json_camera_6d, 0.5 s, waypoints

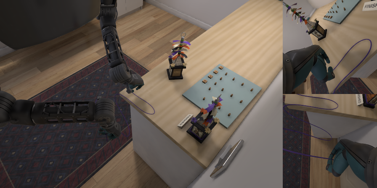R -172 192 828, -60 57 56, 78 28 56, 0, tips 18 38 106, 19 50 107, 7 45 63, -11 43 55. L -39 -19 992, -18 53 83, -80 41 -44, 6, tips 18 -32 106, 18 -62 108, 6 -44 74, -10 -40 66. Base. Camera 1612, 1 -62 -79
{"right": {"position": [-0.172, 0.192, 0.828], "rotation": [-0.168, -0.771, 0.615, 0.781, 0.276, 0.560], "gripper": 0.000, "thumb": [0.018, 0.038, 0.106], "index": [0.019, 0.050, 0.107], "middle": [0.007, 0.045, 0.063], "ring": [-0.011, 0.043, 0.055]}, "left": {"position": [-0.039, -0.019, 0.992], "rotation": [0.575, 0.739, -0.351, -0.797, 0.411, -0.443], "gripper": 0.006, "thumb": [0.018, -0.032, 0.106], "index": [0.018, -0.062, 0.108], "middle": [0.006, -0.044, 0.074], "ring": [-0.010, -0.040, 0.066]}, "base": [0.000, 0.000, 0.000]}

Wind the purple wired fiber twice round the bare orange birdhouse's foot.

{"right": {"position": [-0.173, 0.192, 0.828], "rotation": [-0.169, -0.771, 0.615, 0.781, 0.276, 0.560], "gripper": 0.000, "thumb": [0.019, 0.046, 0.101], "index": [0.021, 0.041, 0.102], "middle": [0.007, 0.045, 0.063], "ring": [-0.011, 0.043, 0.055]}, "left": {"position": [-0.041, -0.010, 1.008], "rotation": [0.748, 0.535, -0.393, -0.663, 0.583, -0.469], "gripper": 0.006, "thumb": [0.018, -0.032, 0.107], "index": [0.018, -0.062, 0.108], "middle": [0.006, -0.044, 0.074], "ring": [-0.010, -0.040, 0.066]}, "base": [0.000, 0.000, 0.000]}
